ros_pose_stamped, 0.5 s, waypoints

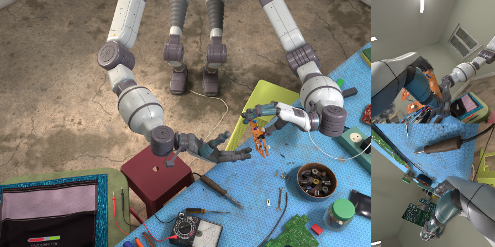R 969 168 147, -1 83 55, -2 55 -83, 119, tips 22 -14 152, 30 130 153, 5 130 155. L 907 229 178, 17 -83 -54, -2 54 -84, 99, tips 21 0 154, 30 -121 155, 6 -117 155. Camera 1746 44 1397, -56 -3 -83, -6 100 0
right_pose: {position: {x: 0.9688, y: 0.1680, z: 0.1471}, orientation: {x: -0.474, y: -0.002, z: 0.012, w: 0.881}}
right_gripper: {position: 0.1190}
right_thumb: {thumb_x: 0.0218, thumb_y: -0.0139, thumb_z: 0.1518}
right_index: {index_x: 0.0298, index_y: 0.1299, index_z: 0.1535}
right_middle: {middle_x: 0.0055, middle_y: 0.1302, middle_z: 0.1547}
left_pose: {position: {x: 0.9073, y: 0.2294, z: 0.1780}, orientation: {x: -0.047, y: 0.876, z: -0.475, w: 0.070}}
left_gripper: {position: 0.0987}
left_thumb: {thumb_x: 0.0211, thumb_y: 0.0001, thumb_z: 0.1537}
left_index: {index_x: 0.0299, index_y: -0.1207, index_z: 0.1545}
left_middle: {middle_x: 0.0061, middle_y: -0.1173, middle_z: 0.1547}

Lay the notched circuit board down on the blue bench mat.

right_pose: {position: {x: 0.9706, y: 0.1782, z: 0.1525}, orientation: {x: -0.474, y: -0.001, z: 0.011, w: 0.880}}
right_thumb: {thumb_x: 0.0218, thumb_y: -0.0140, thumb_z: 0.1520}
right_index: {index_x: 0.0295, index_y: 0.1297, index_z: 0.1538}
right_middle: {middle_x: 0.0055, middle_y: 0.1304, middle_z: 0.1546}
left_pose: {position: {x: 0.9072, y: 0.2287, z: 0.1780}, orientation: {x: -0.045, y: 0.875, z: -0.476, w: 0.069}}
left_gripper: {position: 0.0841}
left_thumb: {thumb_x: 0.0227, thumb_y: -0.0317, thumb_z: 0.1535}
left_index: {index_x: 0.0291, index_y: -0.0971, index_z: 0.1566}
left_middle: {middle_x: 0.0062, middle_y: -0.1091, middle_z: 0.1546}
